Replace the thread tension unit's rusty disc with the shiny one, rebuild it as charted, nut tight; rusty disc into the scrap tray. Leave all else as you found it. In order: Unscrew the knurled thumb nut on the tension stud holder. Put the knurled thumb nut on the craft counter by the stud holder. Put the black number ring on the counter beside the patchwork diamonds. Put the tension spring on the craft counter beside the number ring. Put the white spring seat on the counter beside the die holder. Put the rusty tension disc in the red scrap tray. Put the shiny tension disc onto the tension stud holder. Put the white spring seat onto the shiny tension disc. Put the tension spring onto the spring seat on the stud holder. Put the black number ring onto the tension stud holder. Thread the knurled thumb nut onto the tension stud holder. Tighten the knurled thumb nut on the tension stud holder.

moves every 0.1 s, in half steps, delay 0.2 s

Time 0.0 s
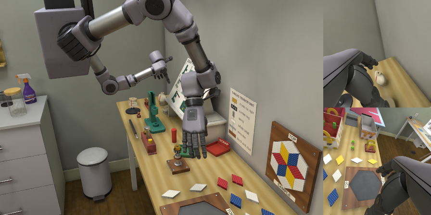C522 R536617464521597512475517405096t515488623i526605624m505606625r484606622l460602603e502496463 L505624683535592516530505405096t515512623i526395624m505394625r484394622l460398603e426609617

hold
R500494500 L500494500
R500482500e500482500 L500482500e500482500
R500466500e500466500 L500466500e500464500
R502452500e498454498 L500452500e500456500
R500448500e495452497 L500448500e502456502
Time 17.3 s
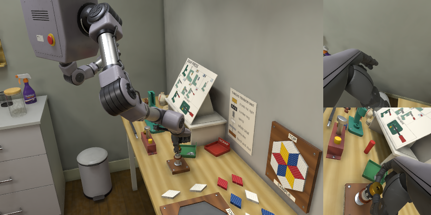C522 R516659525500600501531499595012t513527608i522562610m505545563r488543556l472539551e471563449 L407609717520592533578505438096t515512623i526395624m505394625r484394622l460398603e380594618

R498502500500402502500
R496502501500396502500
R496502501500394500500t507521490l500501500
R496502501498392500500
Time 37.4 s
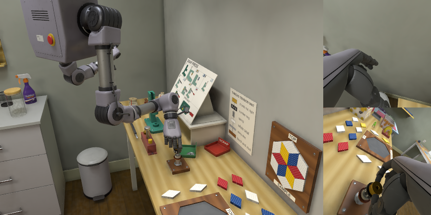C522 R514658524500600500508500400014t515524609i522564610m505543574r489540566l473537559e449599499 L407609717520592533578505438096t515512623i526395624m505394625r484394622l460398603e380594618

R502500498500430500500t501505499i500495498
R504500497500404500500t500505499i499494498m500500497r500500497l500500497
R504500497500392500500t501506498i500493497m500500497r500500497l500500498
R504498499502388498500t501508497i500492496m500500497l500500498
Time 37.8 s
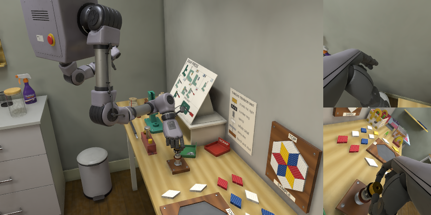C522 R515658523500600500538500408012t515526608i522563609m505544572r489540564l473537557e443598495 L407609717520592533578505438096t515512623i526395624m505394625r484394622l460398603e380594618

R504498499502388498500t501509497i499491496m500500497r500500497l500500498
R504498501502388500500t501510497i499489495m500500497l500501498
R504498501502388500500t501511496i499488494m500500497r500501497l500501498
R502498502502390500500m500500497l500501498
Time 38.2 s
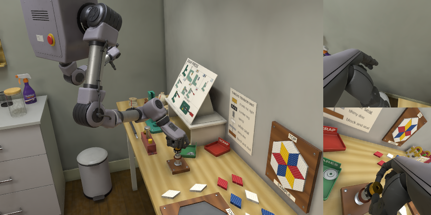C522 R515658523500600500589500454012t515526608i522563609m505544568r489540561l473537555e435589478 L407609717520592533578505438096t515512623i526395624m505394625r484394622l460398603e380594618

R503498504502388502500t502513496i499487494m500500497r500501498
R503498504502390502500m500501498r500501499l500501499
R501498504502400500500
R501498504500410500500i499486493m500501499r500501499l500501499
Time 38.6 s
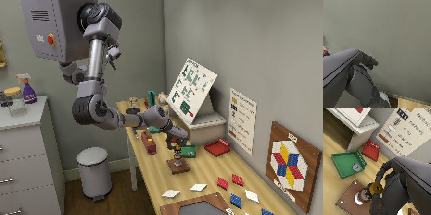C522 R516658524500600499594500533011t515527608i522563610m505544565r488541557l473538552e445577458 L407609717520592533578505438096t515512623i526395624m505394625r484394622l460398603e380594618

R500498502500416502500
R500500502500420502500
R500500502500422502500
R500500502498418502500
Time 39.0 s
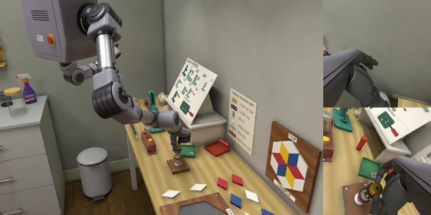C522 R516658525501600500548500588012t514527609i522563610m505545563r488542556l472539551e465566449 L407609717520592533578505438096t515512623i526395624m505394625r484394622l460398603e380594618

R498500502498414502500
R498498502500406502500
R496498503500398502500
R496498503500390502500
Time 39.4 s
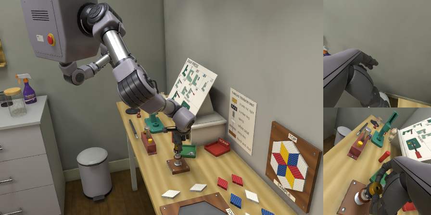C522 R516658525501600500482501598012t515526609i522562610m505545562r488542556l472540551e484559451 L407609717520592533578505438096t515512623i526395624m505394625r484394622l460398603e380594618

R496498501498392502500
R496498501498392500500
R496498501498404500500
R498498500498422500500
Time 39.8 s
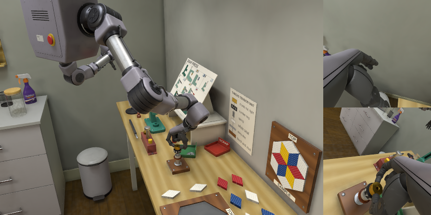C522 R515658525500600501418500557012t515527609i522562610m505545562r488542556l472540551e488571463 L407609717520592533578505438096t515512623i526395624m505394625r484394622l460398603e380594618

R498496500496458501500
R500496500496488501500
hold
R500498502
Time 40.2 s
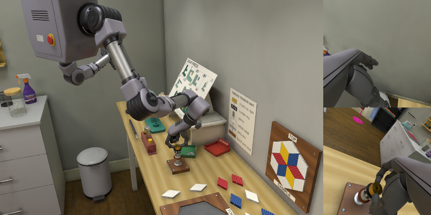C522 R515658525500600501400500507012t515526609i522562610m505545562r488542556l472540551e484583476 L407609717520592533578505438096t515512623i526395624m505394625r484394622l460398603e380594618

hold
R500500500500500500500
hold
hold
